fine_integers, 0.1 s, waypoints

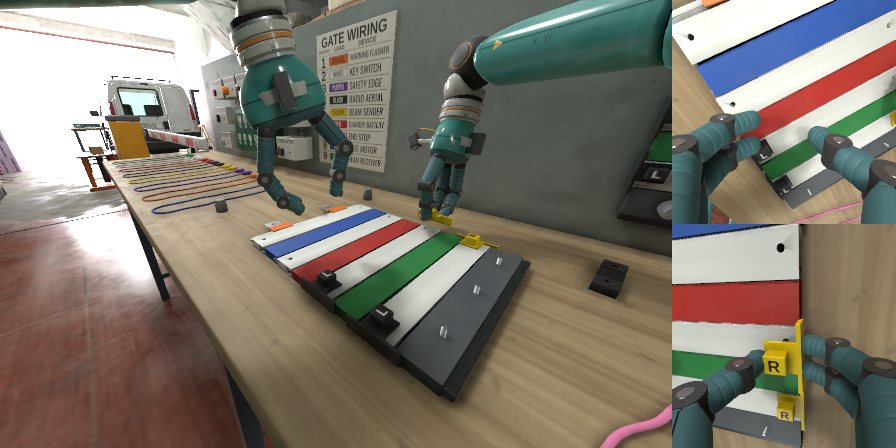R 592 -169 906, -19 20 -96, 65 -71 -28, 24, tips 0 -21 146, 12 20 146, -12 21 146. L 503 27 967, 7 -27 -96, 26 -93 28, 37, tips 0 28 146, 12 -26 146, -12 -27 147. Base. Head 0 24. Camera 200 0 1057, 91 0 -41, 0 -100 0
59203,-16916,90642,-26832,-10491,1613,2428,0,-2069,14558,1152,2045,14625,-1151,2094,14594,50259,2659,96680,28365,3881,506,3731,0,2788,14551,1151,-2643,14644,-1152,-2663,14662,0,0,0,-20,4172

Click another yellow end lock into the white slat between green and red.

59546,-16676,89609,-26984,-10161,1779,938,0,-593,14059,1152,815,14231,-1152,1077,14287,50280,2673,96476,28364,3885,487,3850,0,2792,14545,1151,-2572,14636,-1151,-2590,14653,-27,-34,-8,-50,4166
